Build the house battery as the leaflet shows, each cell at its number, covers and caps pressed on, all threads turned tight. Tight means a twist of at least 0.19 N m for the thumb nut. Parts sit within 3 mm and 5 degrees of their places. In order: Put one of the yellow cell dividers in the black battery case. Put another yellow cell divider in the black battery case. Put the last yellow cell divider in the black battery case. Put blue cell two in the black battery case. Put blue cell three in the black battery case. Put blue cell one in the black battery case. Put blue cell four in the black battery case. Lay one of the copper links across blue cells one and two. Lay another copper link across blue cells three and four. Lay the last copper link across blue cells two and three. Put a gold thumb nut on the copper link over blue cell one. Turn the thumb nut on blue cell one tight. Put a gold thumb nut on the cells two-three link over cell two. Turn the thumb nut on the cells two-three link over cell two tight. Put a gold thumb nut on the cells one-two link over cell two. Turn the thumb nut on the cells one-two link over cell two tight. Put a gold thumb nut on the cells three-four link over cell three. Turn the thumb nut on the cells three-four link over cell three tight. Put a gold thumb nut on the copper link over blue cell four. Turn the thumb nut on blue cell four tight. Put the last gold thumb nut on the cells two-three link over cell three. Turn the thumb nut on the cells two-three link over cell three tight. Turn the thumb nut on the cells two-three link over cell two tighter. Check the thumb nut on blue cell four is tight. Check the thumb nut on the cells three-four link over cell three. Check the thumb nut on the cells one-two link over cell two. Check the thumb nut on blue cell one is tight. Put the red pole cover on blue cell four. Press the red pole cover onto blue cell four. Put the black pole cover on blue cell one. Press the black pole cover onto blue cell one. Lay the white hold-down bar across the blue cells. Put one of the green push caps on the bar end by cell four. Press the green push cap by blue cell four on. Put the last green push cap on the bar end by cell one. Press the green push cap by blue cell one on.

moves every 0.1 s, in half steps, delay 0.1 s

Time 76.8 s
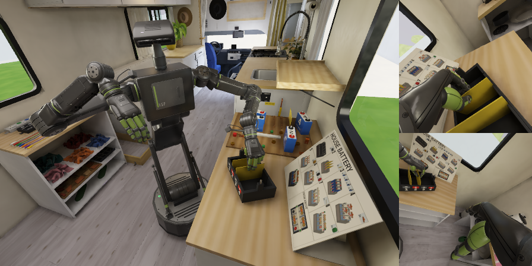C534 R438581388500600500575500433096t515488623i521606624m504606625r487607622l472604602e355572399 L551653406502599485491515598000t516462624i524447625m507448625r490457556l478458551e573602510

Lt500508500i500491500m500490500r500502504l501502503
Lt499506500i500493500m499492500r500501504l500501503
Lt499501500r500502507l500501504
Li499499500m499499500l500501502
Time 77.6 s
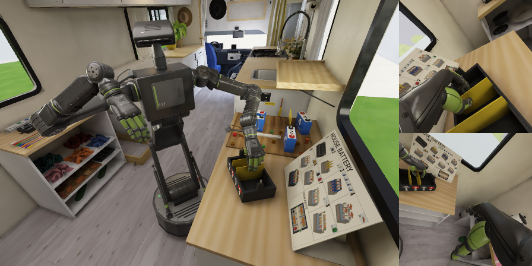C534 R438581388500600500575500433096t515488623i521606624m504606625r487607622l472604602e355572399 L551653406502599485491515598014t515467624i523438625m506438625r490460565l479461558e573602510

L499492503r500500501l500500502
L499482503
L499452503
L501428502e511468496
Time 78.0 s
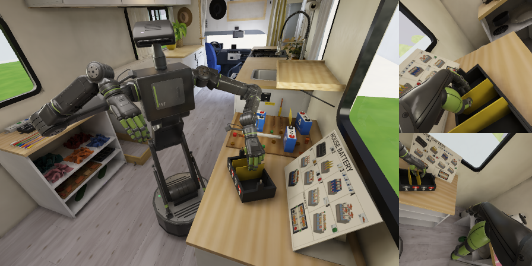C534 R438581388500600500575500433096t515488623i521606624m504606625r487607622l472604602e355572399 L551648406502599485491515598014t515467624i523438625m506438625r490460566l478461560e574601510

L501446502
L499480503
hold
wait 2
L511498526498494501500t500505500i500495500m500495500
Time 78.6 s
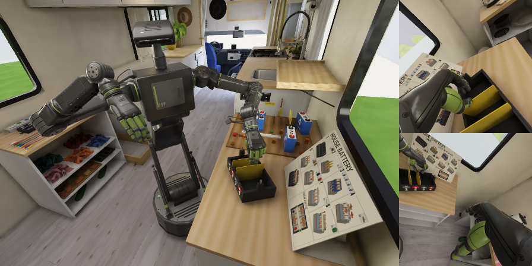C534 R438581388500600500575500433096t515488623i521606624m504606625r487607622l472604602e355572399 L551641406502599485491515598014t515467624i523438625m506438625r490460566l478461560e575597510

L526498554496486499500
L540498581496480499500
L546500596494476500500
L551500601493474498500
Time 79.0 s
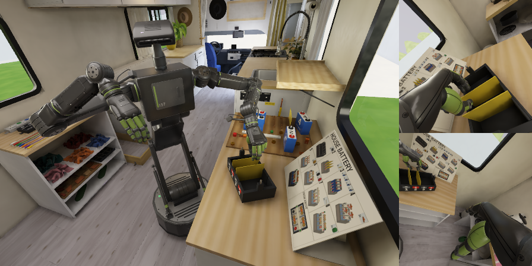C534 R438581388500600500575500433096t515488623i521606624m504606625r487607622l472604602e355572399 L557641416503598483482518597023t515472624i523434625m506434625r490460566l478461560e575593522

L549502599495476498500
L547500596495476498500
L547500596495474498500
L546500598495474498500
